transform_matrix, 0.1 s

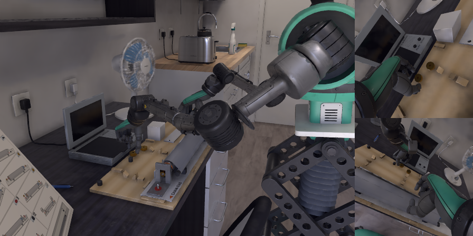R 424 -1 122, 0 18 -98, 100 0 0, 16, tips 17 25 107, 17 68 108, 6 44 74, -10 40 66, -22 39 59. L 608 102 45, -2 1 -100, -87 49 2, 24, tips 15 -20 124, 15 -74 125, 6 -43 74, -10 -40 66, -22 -39 60. Base. Camera 105 990 511, 33 -89 -33, -94 -35 0
right matrix: -0.002 1.000 -0.005 0.424 0.983 0.003 0.183 -0.001 0.183 -0.004 -0.983 0.122; gripper: 0.016; thumb: 0.017 0.025 0.107; index: 0.017 0.068 0.108; middle: 0.006 0.044 0.074; ring: -0.010 0.040 0.066; little: -0.022 0.039 0.059
left matrix: -0.488 -0.872 -0.020 0.608 -0.873 0.488 0.010 0.102 0.001 0.023 -1.000 0.045; gripper: 0.024; thumb: 0.015 -0.020 0.124; index: 0.015 -0.074 0.125; middle: 0.006 -0.043 0.074; ring: -0.010 -0.040 0.066; little: -0.022 -0.039 0.060
base: 0.000 0.000 0.000

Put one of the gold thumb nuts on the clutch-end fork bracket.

right middle: 0.007 0.044 0.074; little: -0.021 0.039 0.059
left matrix: -0.488 -0.873 -0.021 0.608 -0.873 0.488 0.010 0.102 0.001 0.023 -1.000 0.041; index: 0.015 -0.073 0.125; middle: 0.006 -0.043 0.073; ring: -0.010 -0.040 0.067; little: -0.021 -0.039 0.060
